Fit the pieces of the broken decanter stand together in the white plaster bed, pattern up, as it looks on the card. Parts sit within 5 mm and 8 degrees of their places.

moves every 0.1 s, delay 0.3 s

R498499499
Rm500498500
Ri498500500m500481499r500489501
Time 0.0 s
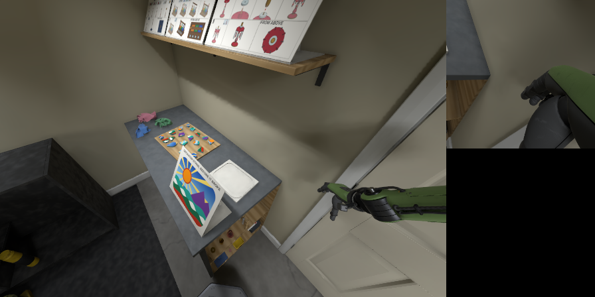C543 R604648322500600500508500600096t515488623i521606624m504606625r487607622e615537262 E506543

Ri496500500m500456485r500458494
Ri495500500m502445462r502436467
Rm502458456r503448447
Ri498500500m502481468r502477457
Rm501495487r501496478
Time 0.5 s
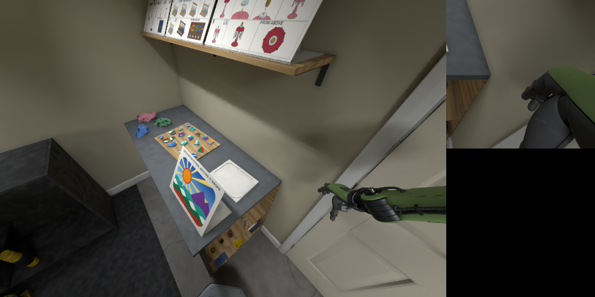C543 R604648322500600500508500600092t515488623i519606624m504585623r487591622e615537262 E506543

Rm500499494r500499493
Rm500500495r500500495
R501498497502501501500r500501496
R505498492504504502500
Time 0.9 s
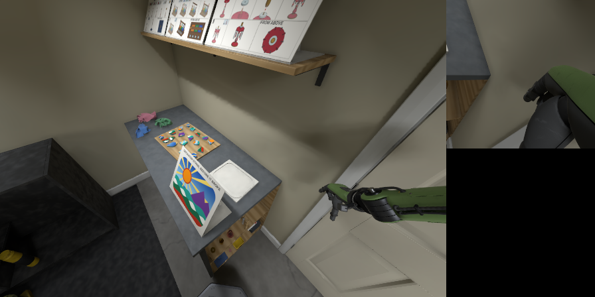C543 R604648322500600500508500600071t515488623i516605624m506543579r490540571e615537262 E506543

R508498488508507503500
R509498485511509504500
R508499487514510505500
R505502490515511505500
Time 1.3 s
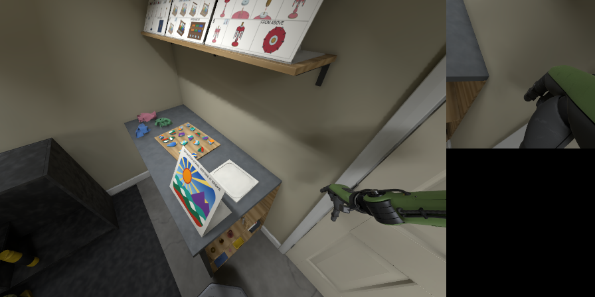C543 R605647320498600503510497599072t515488623i516605624m506543574r490540566e618539257 E506543

R502504496516512504500
R499507502515513502500
R497509508513514502500
R494512513511514501500
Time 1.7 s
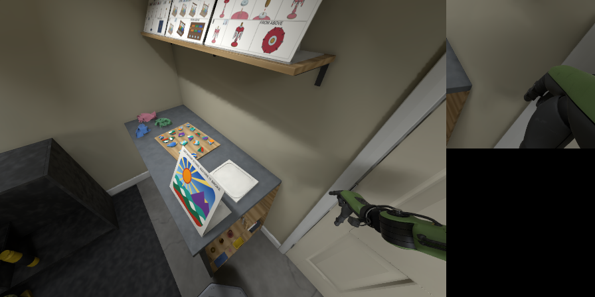C543 R609647317493598521525481595072t515488623i516605624m506543574r490540566e626557231 E506543

R491515520509514501500
R488518526506514502500
R483521533502514502500
R476523540498512503500
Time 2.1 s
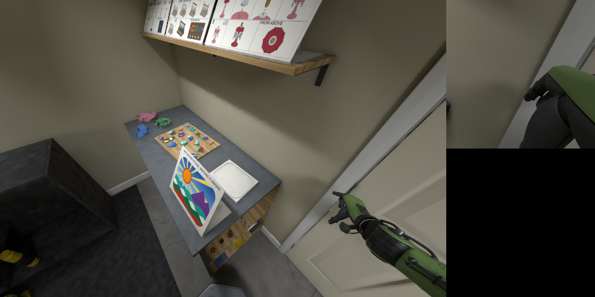C543 R609649319496592540542465584072t515488623i516605624m506543574r490540566e618591212 E506543

R467524545493508504500
R459523546490504505500
R452521547487500505500
R446517547486496505500
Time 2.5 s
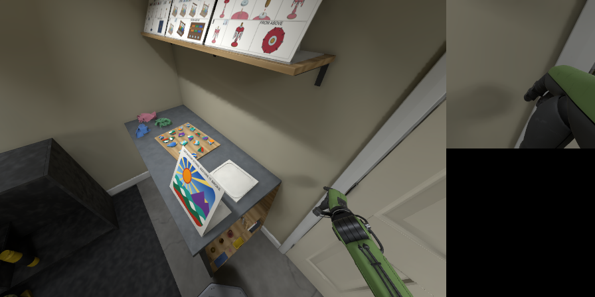C543 R604656332501590543558464573072t515488623i516605624m506543574r490540566e593626220 E506543

R441511547485492505500
R438505546485489504500
R436498545484486503500
R434493542483484503500
